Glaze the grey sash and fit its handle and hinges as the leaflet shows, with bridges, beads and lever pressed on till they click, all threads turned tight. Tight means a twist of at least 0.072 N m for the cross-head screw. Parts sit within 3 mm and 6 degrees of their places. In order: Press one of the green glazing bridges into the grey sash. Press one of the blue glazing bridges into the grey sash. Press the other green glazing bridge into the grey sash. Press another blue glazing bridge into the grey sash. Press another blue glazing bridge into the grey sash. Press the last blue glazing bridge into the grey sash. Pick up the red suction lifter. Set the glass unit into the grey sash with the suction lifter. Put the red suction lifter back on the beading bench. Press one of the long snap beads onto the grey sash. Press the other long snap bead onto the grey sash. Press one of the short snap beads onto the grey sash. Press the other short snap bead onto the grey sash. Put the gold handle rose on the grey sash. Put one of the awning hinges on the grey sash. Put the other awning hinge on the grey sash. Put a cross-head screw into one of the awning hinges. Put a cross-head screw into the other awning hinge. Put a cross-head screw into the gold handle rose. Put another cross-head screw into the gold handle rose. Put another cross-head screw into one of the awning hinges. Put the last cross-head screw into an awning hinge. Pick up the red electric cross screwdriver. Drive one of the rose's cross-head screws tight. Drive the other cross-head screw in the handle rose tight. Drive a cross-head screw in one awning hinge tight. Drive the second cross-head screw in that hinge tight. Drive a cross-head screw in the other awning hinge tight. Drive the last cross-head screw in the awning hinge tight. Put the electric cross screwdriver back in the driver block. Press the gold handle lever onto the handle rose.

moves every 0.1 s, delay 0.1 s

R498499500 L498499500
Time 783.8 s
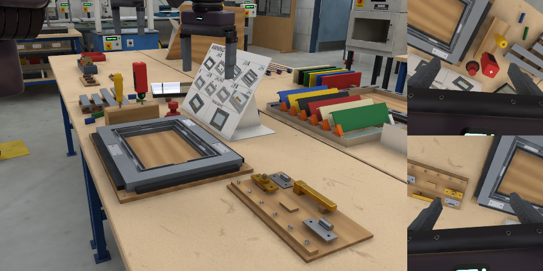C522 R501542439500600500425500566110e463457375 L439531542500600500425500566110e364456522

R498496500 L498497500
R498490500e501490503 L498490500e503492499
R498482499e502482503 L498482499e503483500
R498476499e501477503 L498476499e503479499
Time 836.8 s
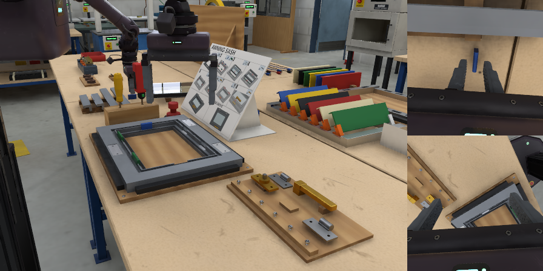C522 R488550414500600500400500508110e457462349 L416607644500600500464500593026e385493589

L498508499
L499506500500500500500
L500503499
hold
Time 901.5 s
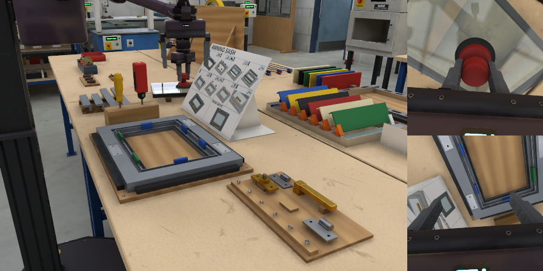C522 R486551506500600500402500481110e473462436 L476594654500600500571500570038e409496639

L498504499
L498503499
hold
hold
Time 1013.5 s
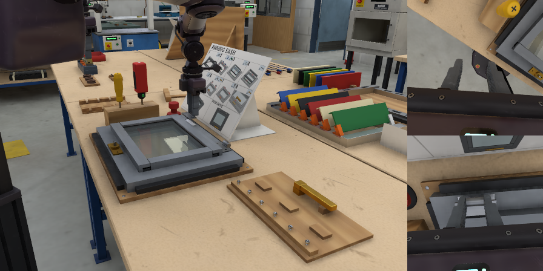C522 R490598539500600500543500410027e499501470 L399550546500600500581500442040e327465542

R500509499504500496500
R500512499505501496500
R501510498503501498500
R500506497
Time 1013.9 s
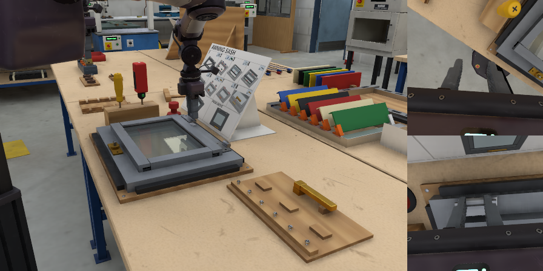C522 R490601540504600504543502410027e500503469 L398551546500600500582500442040e327465542

R499502495
R499500494
R499499495500500501500
R499500496498500502500
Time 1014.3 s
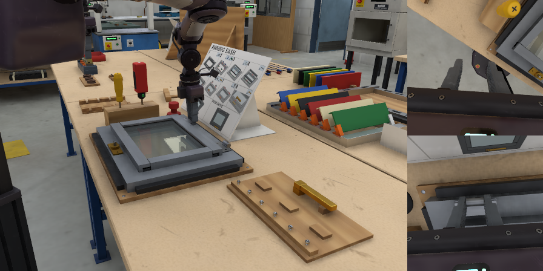C522 R490603539505600505543503410027e501504468 L398551546500600500581500442040e327465542

R499502497496500503500
R500502498496500503500
R500501499497500502500
R500500500499500501500
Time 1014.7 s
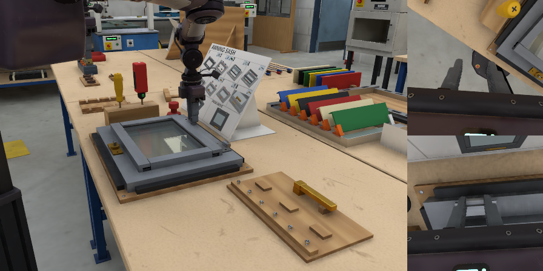C522 R490604538501600501543500410027e498504470 L398551546500600500581500442040e327465542

hold
hold
hold
R500500499500500500514
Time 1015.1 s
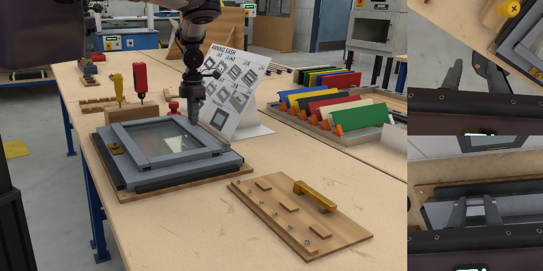C522 R490604539500600500543500410027e497504471 L398550546500600500581500442040e327465542

hold
hold
hold
hold
hold
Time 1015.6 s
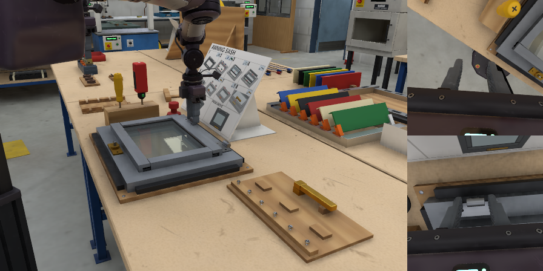C522 R490604539500600500543500410041e497505471 L398551546500600500581500442040e327465542

R500497497
R501487497
R501477497
R503473492
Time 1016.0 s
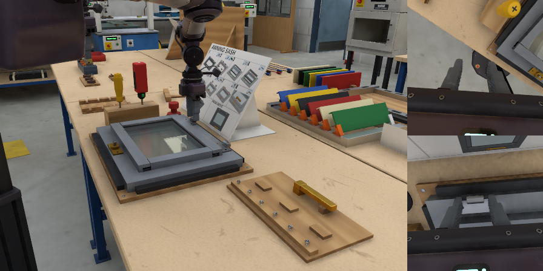C522 R490601539500600500543500410041e498503471 L398551546500600500581500442040e327465542

R505475483e516480490
R510484470e523479481
R513491458
R517494448
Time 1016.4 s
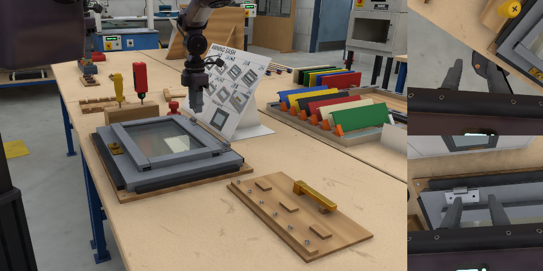C522 R493592529500600500543500410041e506495464 L398551546500600500581500442040e327465542

R519493443
R519493441
R519494441
R520494441
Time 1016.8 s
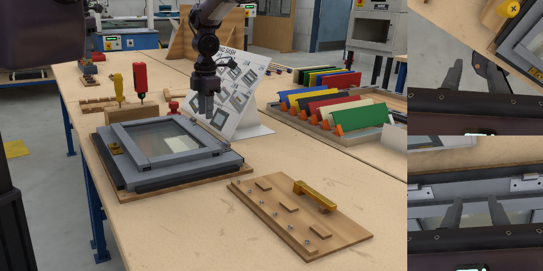C522 R502589505500600500543500410041e520492442 L399550546500600500581500442040e327465542

R519495442e511493445
R519497441e506494444
R519498441
R519499441
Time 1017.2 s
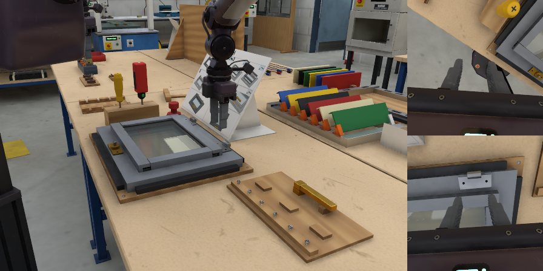C522 R511587479500600500543500410041e526489415 L399550546500600500581500442040e327465542

R519500441
R519501442
R519502442
R519504442
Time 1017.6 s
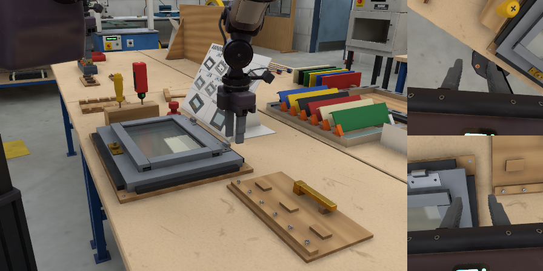C522 R520588453500600500543500410041e521490387 L399550546500600500581500442040e327465542

R518505442
R518505442
R519505442
R518505445e471501472
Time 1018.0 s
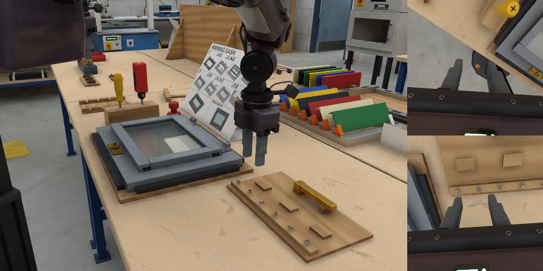C522 R529590427500600500543500410041e507491365 L399550546500600500581500442040e327465542

R516505449e474500476
R512506460e482499485
R509508471e490499492
R505517485e501500501
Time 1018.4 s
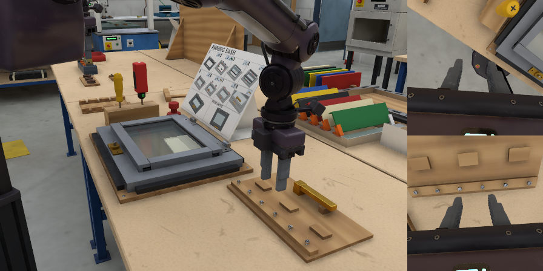C522 R536593406500600500543500410041e496491354 L399550546499600500581501442040e327465543

R501525495e509501507
R499525499
R498520499
R499510500
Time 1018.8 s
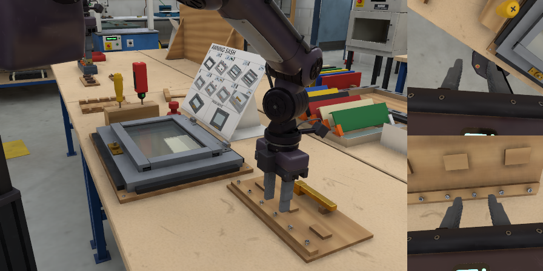C522 R537604404500600500543500410041e498492356 L399550546499600500581501442040e327465543

hold
R498499499
hold
R499499500500500500480
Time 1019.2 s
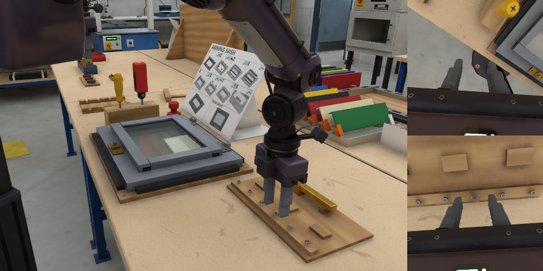C522 R537605404500600500543500410041e499491357 L399550546499600500581501442040e327465543

hold
R499499500
hold
hold
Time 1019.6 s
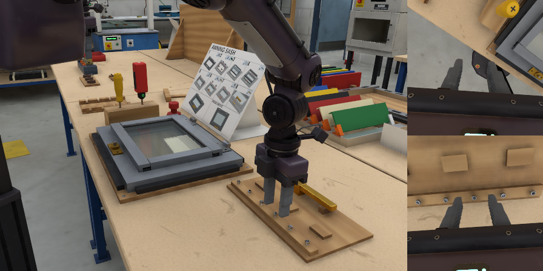C522 R537605404500600500543500410034e500491357 L399550546499600500581501442040e327465543

hold
R498500500
R499504501
R499508501500500499500
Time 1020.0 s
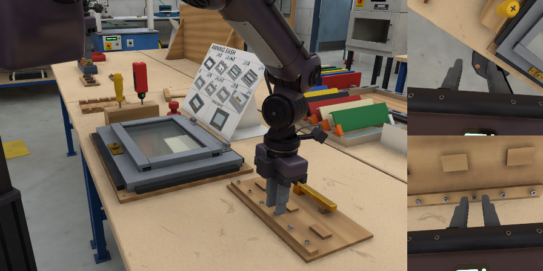C522 R537606404500600500543500410021e500491357 L399550546499600500581501442040e327465543

R499508500
R499506500
R498503500
hold
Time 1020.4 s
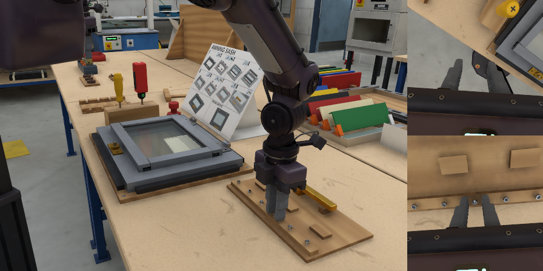C522 R537609404500600500543499410021e501491359 L399550546499600500581501442040e327465543

R499499500
hold
R499499500500500500479
hold
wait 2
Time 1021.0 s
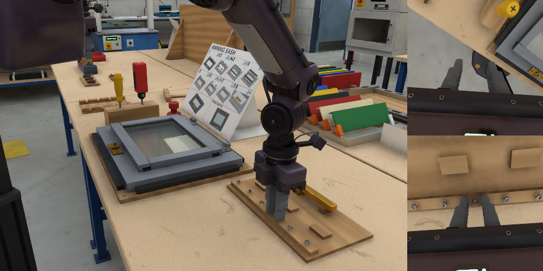C522 R537609404500600500543500410017e502491359 L399550546499600500581501442040e327465543

hold
hold
R499498500
R499489500
R498478500
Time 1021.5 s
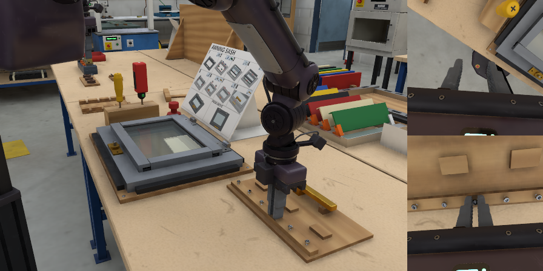C522 R537609404500600500543500410008e502491359 L399550546499600500581501442040e327465543

R496469505500499500500e488502490
R494466512500497500500
R491473526500495500500
R487483540500495501500
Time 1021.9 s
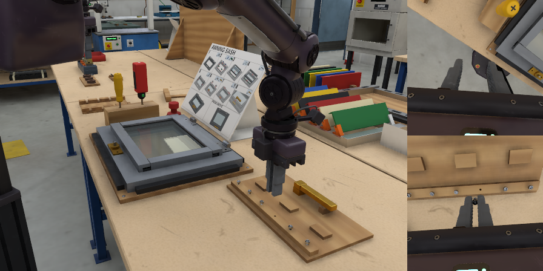C522 R535596408501600500546500411008e497492355 L399550546499600500581501442040e327465542

R485490551500494501500
R483493557500494500500
R481495558500495500500
R480496557500495500500
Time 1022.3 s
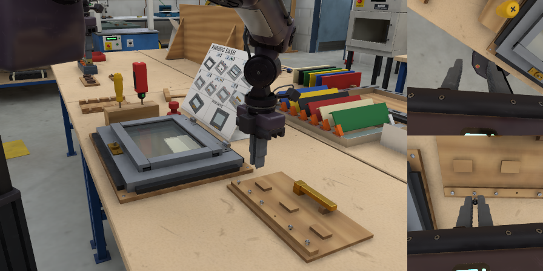C522 R529592431500600500553500415008e507491365 L399550546499600500581501442040e327465543

R480499557501494500500
R481502557501494500500e528498557
R482504557500495500500
R483505555500495500500
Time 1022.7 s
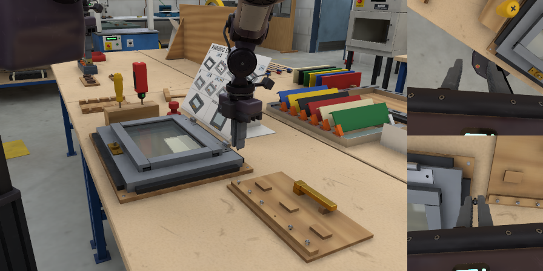C522 R520592457500600500560500420008e521491387 L399550546500600500581501442040e327465542

R484505545501496500500
R489505533501497500500
R493509518501498500500
R496512507
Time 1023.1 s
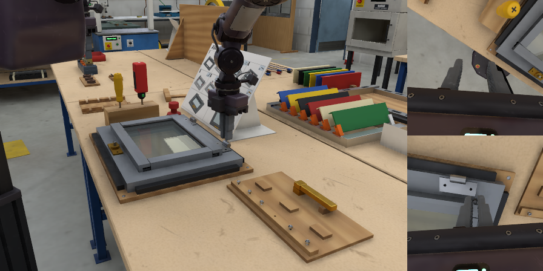C522 R515595476500600500565500424008e525492409 L399551546500600500581500442040e327465542

R499508502
hold
hold
hold
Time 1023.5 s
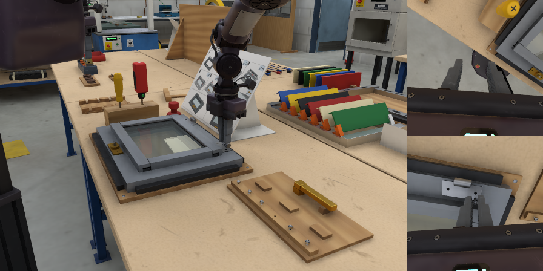C522 R514598477500600501565501424008e525494412 L399550546500600500581500442040e327465542

hold
R500501499
R502503500499500499500
R502504500
R500505500
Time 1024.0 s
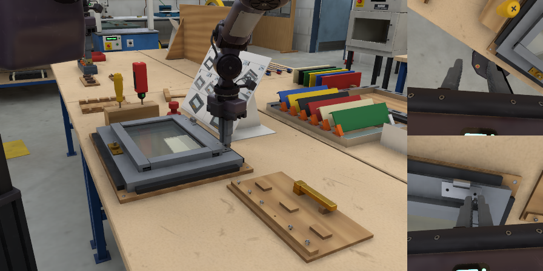C522 R515599477500600500565500424008e525494413 L399550546500600500581500442040e327465542

R499505500
R499505499
R499505498
R499505499
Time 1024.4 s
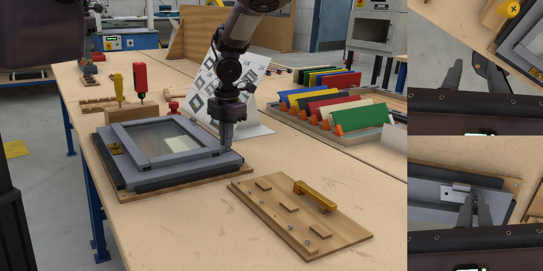C522 R515601477501600500565499424008e525495414 L399550546500600500581500442040e327465542

R500504500
R500504499e500500505
R500503499e500499505
hold
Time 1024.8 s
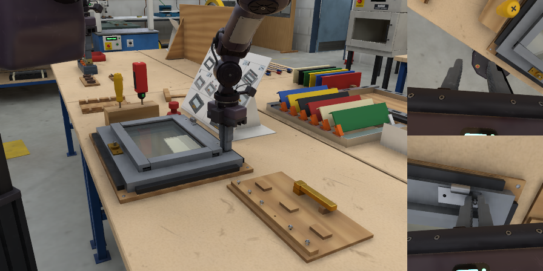C522 R515604477500600499565499424008e525496415 L399550546500600500581500442040e327465542

R500500500
hold
R500500500500500500510
R500500500500500500509
hold
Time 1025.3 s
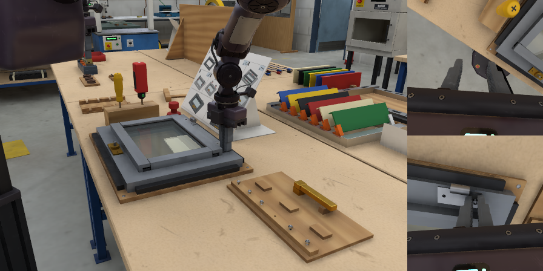C522 R515604477500600499565500424008e525496415 L399550546500600500581500442040e327465543

hold
hold
R499494499
R499485499
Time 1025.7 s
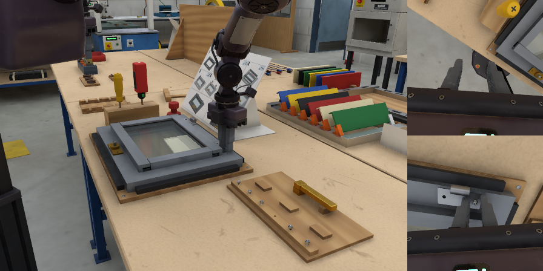C522 R515604477500600499565499424017e525496415 L399551546499600500581500442040e327465542

R500477494500501500500
R502472487500502500500
R504477474500504500500
R508486460500507500500
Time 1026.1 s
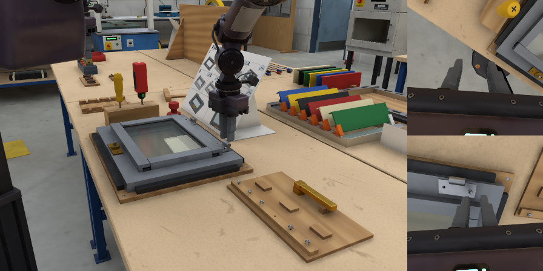C522 R516594474500600500563500423017e525492410 L399551546500600500581500442040e327465542

R511493448500508500500
R513496441501508500500
R513500437500507500500
R512503438500507500500
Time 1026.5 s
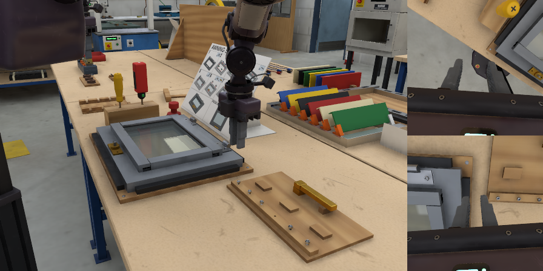C522 R521591450500600501553500415017e520491386 L399550546500600500581500442040e327465542

R511505447500507500500
R508506460500505500500e478501472
R505513475499504500500e489503487
R502523488499503500500
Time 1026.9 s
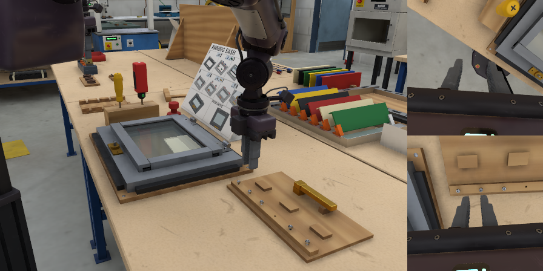C522 R526594429500600501546501411017e508491366 L399550546500600500581501442040e327465542

R500527496500502500500
R499525499
R499516499
hold
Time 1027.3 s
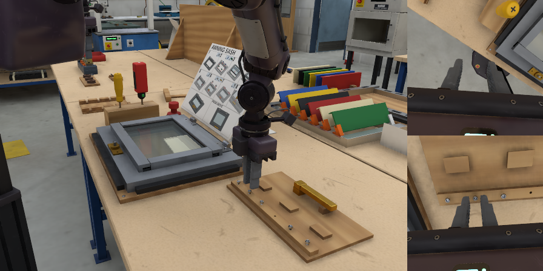C522 R527605427500600500543500410017e510492368 L399551546499600500581501442040e327465543

R498500499
hold
R499499500500500500504
R498501500
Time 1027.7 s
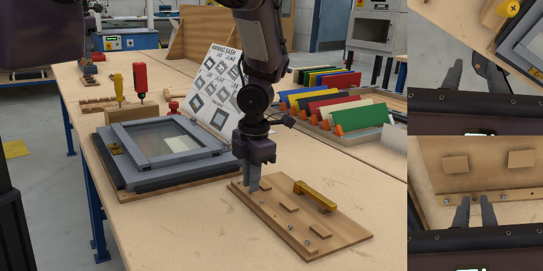C522 R527606427500600501543501410017e510492369 L399550546500600500581501442040e327465543

R497505500499500500500
R497507499
R499506500
R499504500
